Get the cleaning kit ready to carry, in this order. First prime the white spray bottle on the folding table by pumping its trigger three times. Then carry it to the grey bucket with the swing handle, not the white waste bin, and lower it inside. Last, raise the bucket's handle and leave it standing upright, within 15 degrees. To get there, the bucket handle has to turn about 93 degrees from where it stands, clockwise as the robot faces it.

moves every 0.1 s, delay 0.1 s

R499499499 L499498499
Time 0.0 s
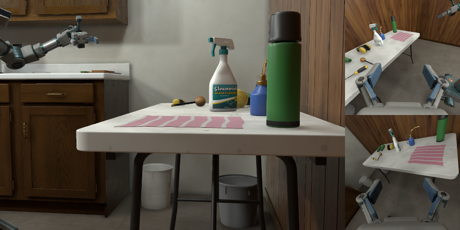C505 R387460510584536540530530410096e275410453 L398456697546528416411512456096e300470729

B503500499
B509500497
L500499500 B518499495
B528498492
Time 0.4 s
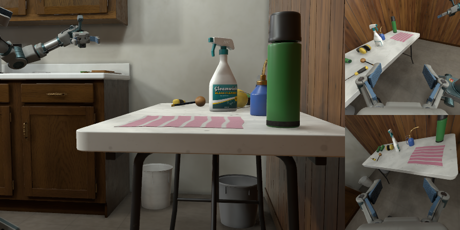C505 R388460510584536540530530409096e276410453 L399455696545528415411512456096e303470728

B537498490
B545498488
B552497485
B557497483
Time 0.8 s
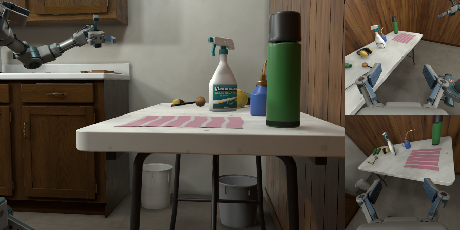C505 R404460504586536537527530408096e288410452 L422456691542528414409512459096e322470726

R499499499 B562497482
B565496482
B567496481
B567496481
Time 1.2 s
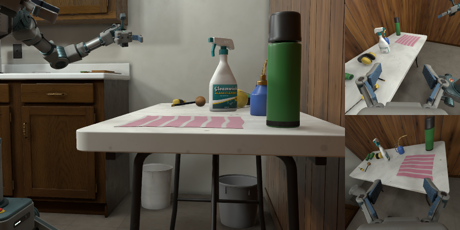C505 R427460495588536532522530407096e307410449 L455456680537528412407512465096e357470721

B567496481
B566497481
B562497482
B557497484
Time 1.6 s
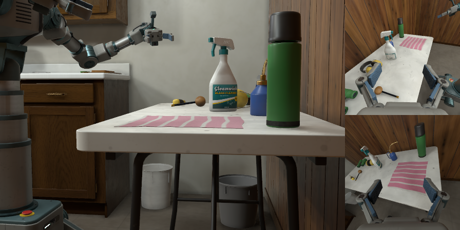C505 R450460484589536527516530406096e328410445 L489456667532528410405512470096e393470714

B551497486
B543498487
B537498489
B528499492
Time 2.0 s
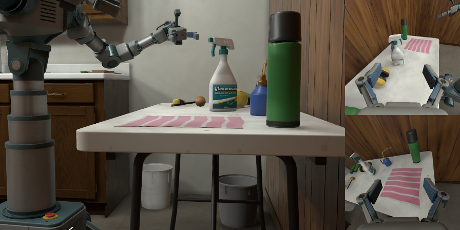C505 R467460475590536523512530405096e344410441 L514456656528528408404512474096e422470707

B519499495
B509499497
hold
hold
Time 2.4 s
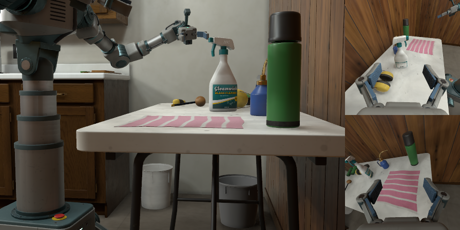C505 R472460472591536522511530405096e350410440 L522456652527528408404511476096e433470704

hold
hold
hold
hold
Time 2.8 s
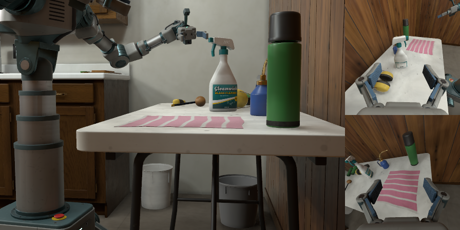C505 R472460472591536522511530405096e350410439 L521456652527528408404512476096e433470703

L499499498
L503504488500499501500
L508510476500499502500
L511514467501498503500
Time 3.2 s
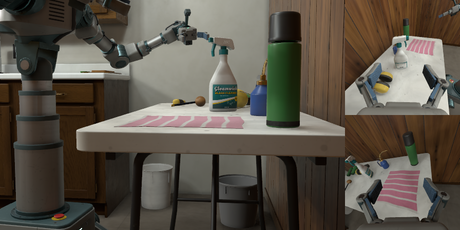C505 R471460472591536522511530405096e350410439 L522457650527528408404511475096e433471703

L513517461501497504496
L514518459501497504500
L514518459501497503496
L514518460500497503500
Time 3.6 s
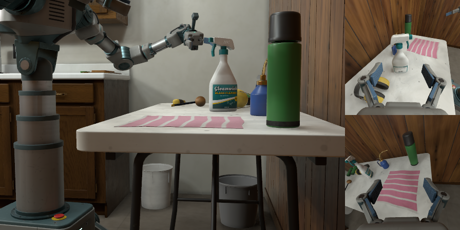C505 R472460472591536522511530405096e350410439 L528465634528532409404506473092e439473699

L513517462500497504500
L510513469
L507508478500498502500
L503504489
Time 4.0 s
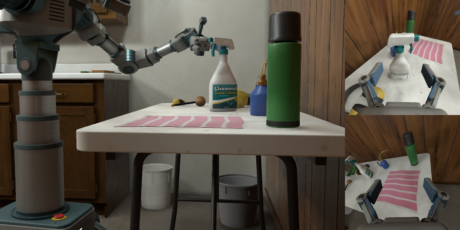C505 R472460472591536522511530405096e350410439 L534473616529534410405501470091e446478692

hold
hold
hold
hold
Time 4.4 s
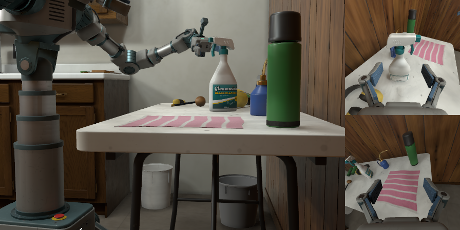C505 R471460472591536522511530405096e350410439 L535474614530534411405500468091e447478691

hold
L499498501
L498497501
hold
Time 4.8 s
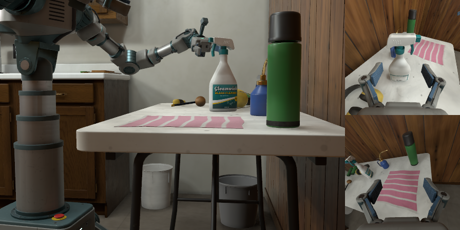C505 R472460472591536522511530405096e350410439 L535474615530534411405500468091e447478691

hold
hold
L503503489501500500497
L507507478501499500495
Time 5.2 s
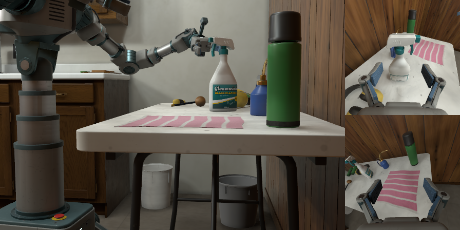C505 R472460472591536522511530405096e350410439 L535474614530534411405500468091e447478691

L510509472
L510509471500498499500
L508509473
L507508477500499500496
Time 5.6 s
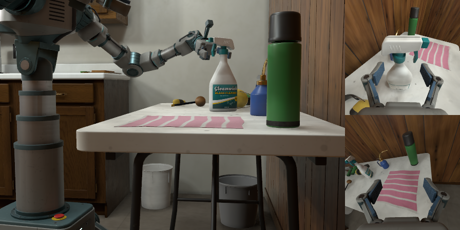C505 R472460472591536522511530405096e350410439 L539478601531535412406500467086e453481684

L506506480
L505505484
L503502491
L500499498
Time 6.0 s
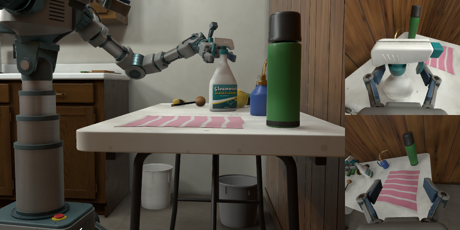C505 R472460472591536522511530405096e350410439 L542481594531535412406500467082e457484678

hold
hold
hold
L499499501500500500460
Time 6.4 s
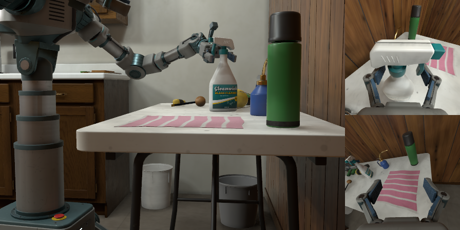C505 R471460472591536522511530405096e350410440 L542482593532535412406500466082e457484678

L499499501500500500460
L499499501500500500460
L499498501500500500467
hold
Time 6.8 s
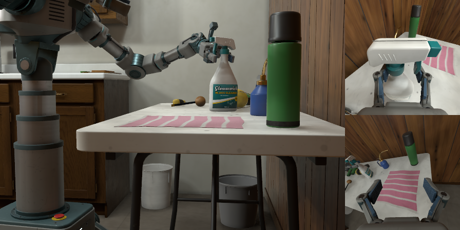C505 R471460472591536522511530405096e350410440 L542482593532535412406501466052e457484678

L499498500499500500500
hold
L499498501500500500492
L499498501500501501527
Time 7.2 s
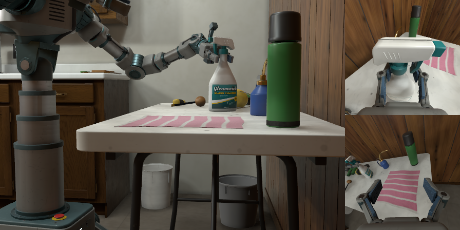C505 R472460472591536522511530405096e350410440 L542482593532534412406501466047e457484678

hold
L499498500500500500500
hold
hold
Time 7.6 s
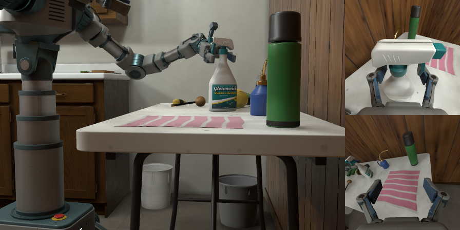C505 R472460472591536522511530405096e350410440 L542482593531534412406501467074e457484677

hold
hold
hold
L499498501500500500466
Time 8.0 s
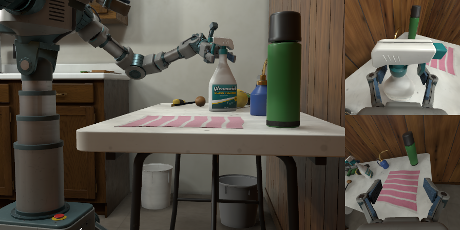C505 R472460472591536522511530405096e350410440 L542482593531534412406501467074e457484677

hold
hold
hold
hold
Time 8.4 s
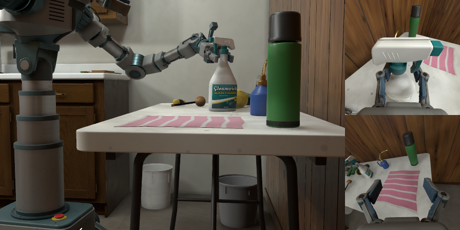C505 R471460472591536522511530405096e350410440 L542481593532535412406501467050e457484678

hold
hold
L499499500500500501493
L499499500500500501527
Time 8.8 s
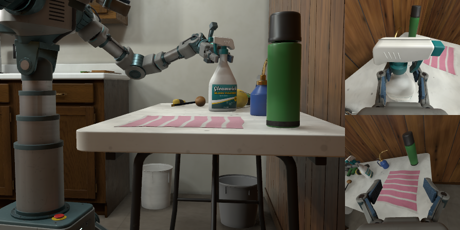C505 R472460472591536522511530405096e350410440 L542482593532534412406501467047e457484678

hold
hold
hold
hold
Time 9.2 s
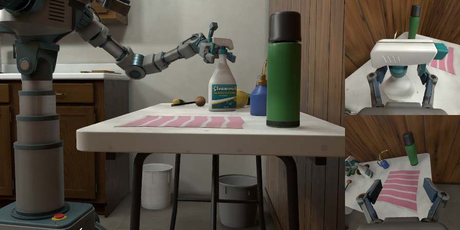C505 R471460472591536522511530405096e350410440 L542482593531535412406501467073e457484678

hold
hold
hold
L499498501499500500466
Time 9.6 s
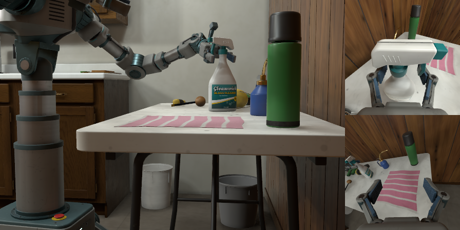C505 R471460472591536522511530405096e350410440 L542482593531535412406501467074e457484677

hold
hold
hold
hold
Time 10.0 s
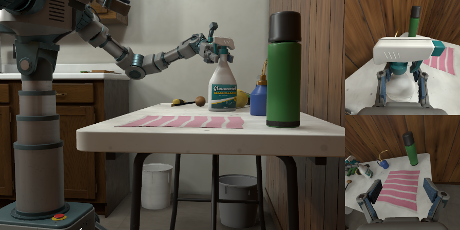C505 R472460472591536522511530405096e350410440 L542482593532534411406501467047e457484677

hold
L499499501500500501493
hold
hold
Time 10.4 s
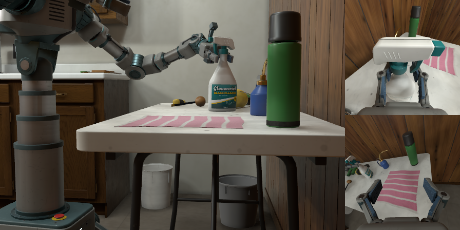C505 R472460472591536522511530405096e350410440 L542482593532534411406501467047e457484678

hold
hold
hold
L499499500500500501540
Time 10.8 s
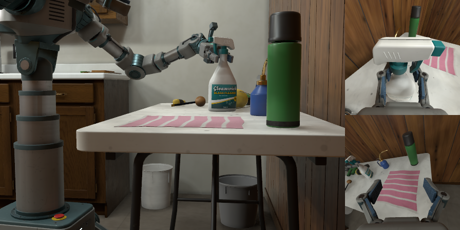C505 R472460472591536522511530405096e350410440 L542482593532534412406501467047e457484678

L499499500500500501540
L499498501500500501540
L500498501500500500529
hold
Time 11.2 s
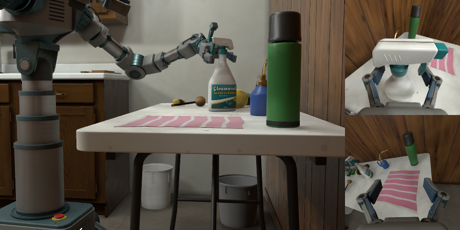C505 R472460472591536522511530405096e350410440 L542482593532534412406500467084e457484678

hold
L494497507
L486493517
L481487527500499501500e483495521
